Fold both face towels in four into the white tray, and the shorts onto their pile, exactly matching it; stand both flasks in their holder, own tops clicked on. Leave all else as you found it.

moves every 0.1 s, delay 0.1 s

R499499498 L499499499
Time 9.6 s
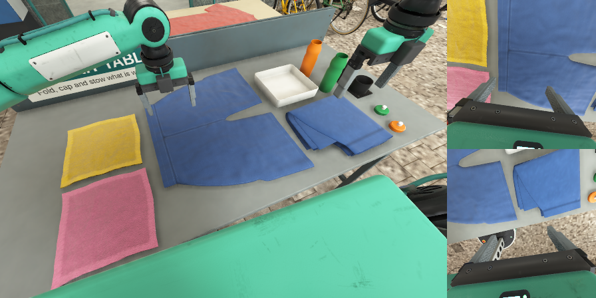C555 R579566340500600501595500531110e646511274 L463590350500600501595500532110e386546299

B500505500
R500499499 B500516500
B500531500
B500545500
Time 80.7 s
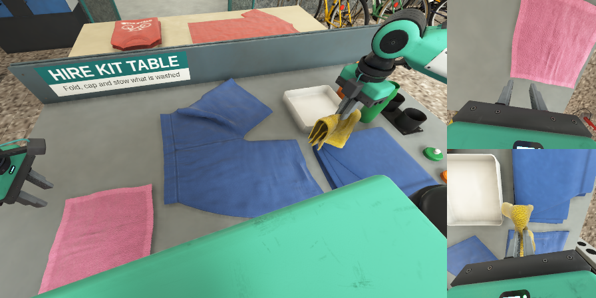C554 R589593346500600499535499406008e654550279 L392605291500600500521500402036e338552215

R532503510501508499500e504501488
R527502509500507499500e503503492
R520501507500506500500
R515501505500504500500
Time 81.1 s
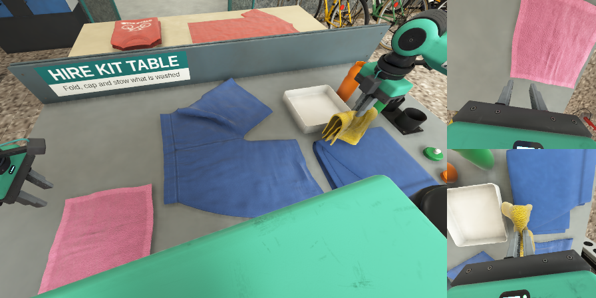C554 R602594351500600500525500403007e655550275 L392605291500600500521500402036e338552215

R508500502
R502499500501502499500
hold
hold
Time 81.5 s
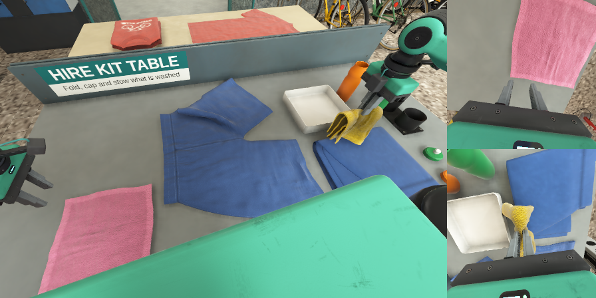C554 R605594352500600500522500402007e655550274 L392605291500600500521500402036e338552215

hold
hold
R499499498
R498499499
hold
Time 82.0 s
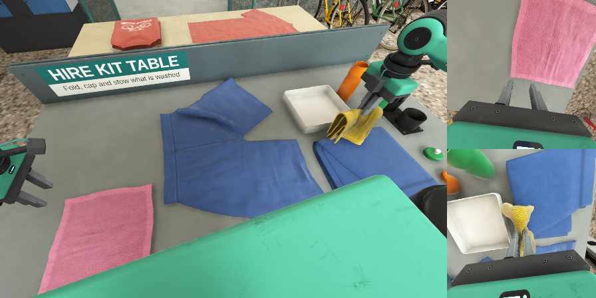C554 R604594352500600500522500402007e655550274 L392605291500600500521500402036e338552215

hold
hold
hold
hold
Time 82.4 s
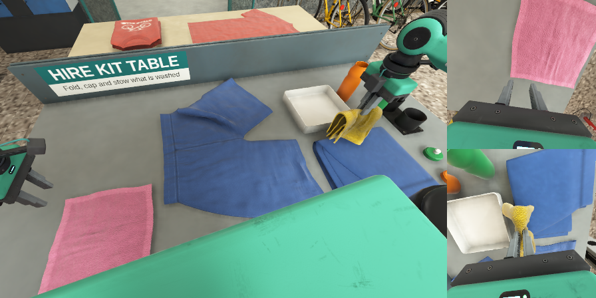C554 R604594352500600500522500402007e655550275 L392605291500600500521500402036e338552215

hold
hold
hold
hold
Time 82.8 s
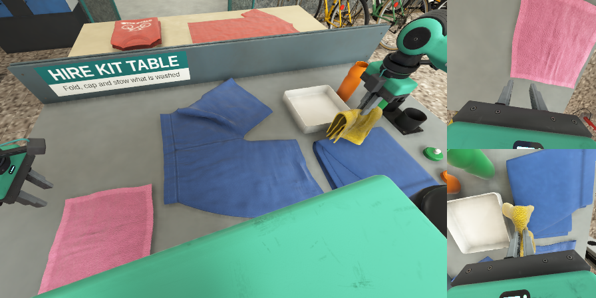C554 R604594352500600500522500402007e655550275 L392605291500600500521500402036e338552215

hold
hold
hold
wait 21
R500505499499501500500
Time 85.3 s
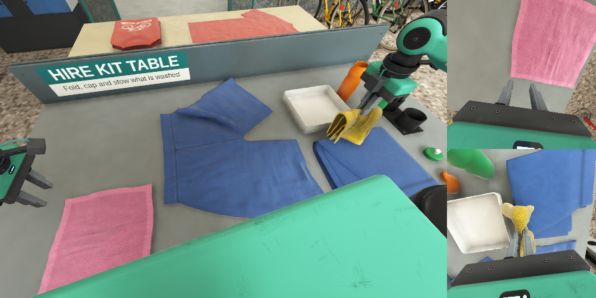C554 R604594352500600500522500402007e655550275 L392605291500600500521500402036e338552215

R500511499498501500500
R500515501497500500500
R500516503496500500500
R500515505495501499500
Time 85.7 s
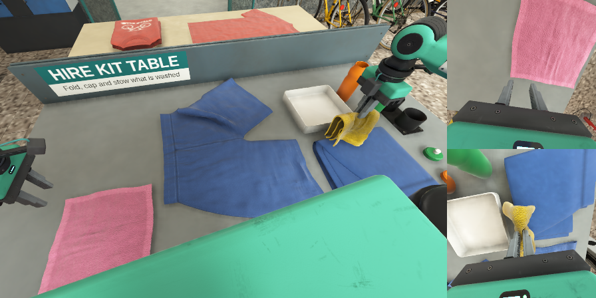C554 R604600353500600497522497403007e654550277 L392605291500600500521500402036e338552215

R498513508495501498500
R497510513494500498500
R496508516494500499500
R495508519494500499500
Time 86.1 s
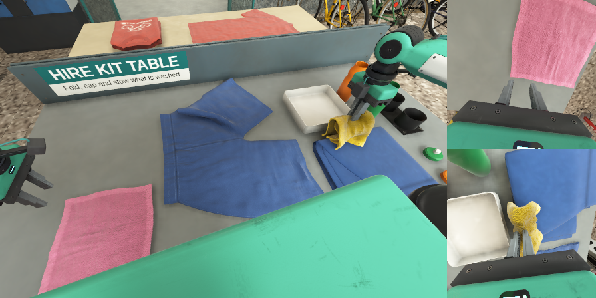C554 R604605358502599488522488403007e652551287 L392605291500600500521500402036e338552215

R495508520495500498500
R495508519495500498500
R496508517495500498500
R496508517495500499500
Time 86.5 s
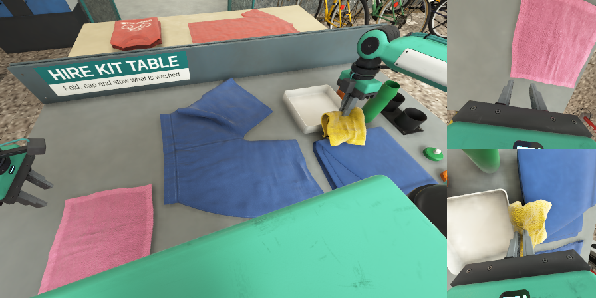C554 R602609366504598480521480404007e647554298 L392605291500600500521500402036e338552215

R496508517495500499500
R496508516494500498500
R496508516495500498500
R496508516495500499500
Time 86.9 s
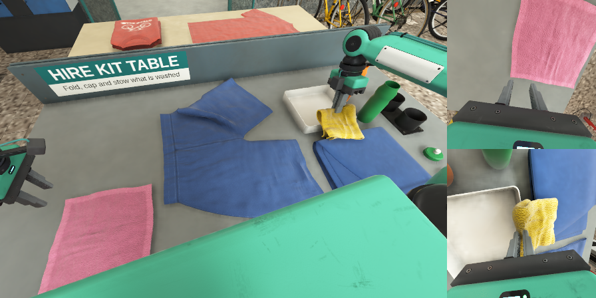C554 R600613373506596472521472406007e641556308 L392605291500600500521500402036e338552215

R496508517495500499500e483502524
R496508517496500498500e483503522
R496507517497500498500e482506522
R496509516497500499500e482506521
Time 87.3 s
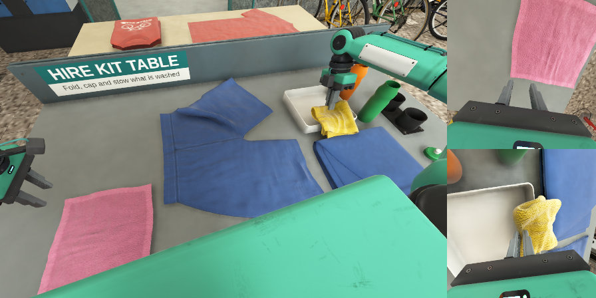C555 R598617381507594466521465408007e634558317 L392605291500600500521500402036e338552215

R496509517497500499500
R496508517497500499500
R495507517497500499500
R496507518
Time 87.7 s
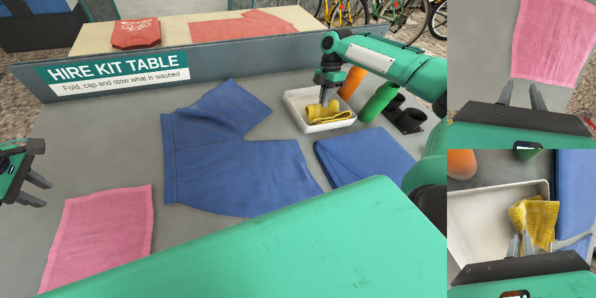C555 R596621389508592462520461410007e627560325 L392605291500600500521500402036e338552215

R496506518498500499500
R496505518
R495505519
R496504517
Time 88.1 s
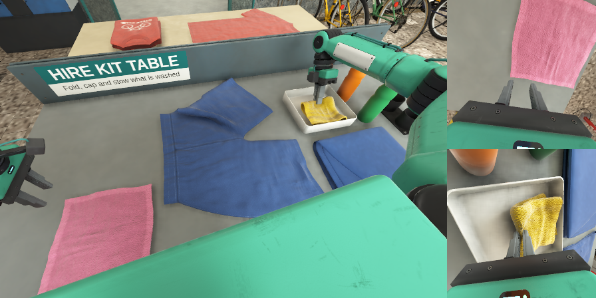C555 R595624397508591459520458411007e618562332 L392605291500600500521500402036e338552215

R497503514
R498502510
R498501507499499500500
hold
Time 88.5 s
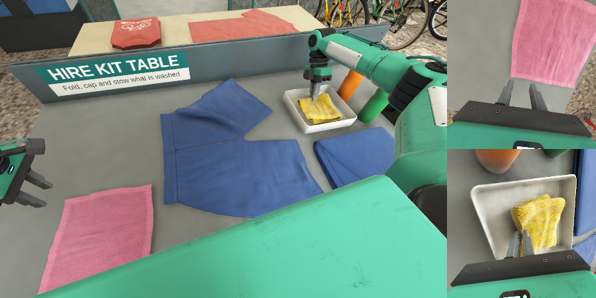C555 R593626403508591459520458411007e612563336 L392605291500600500521500402036e338552215

hold
hold
hold
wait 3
R500498499500500500505
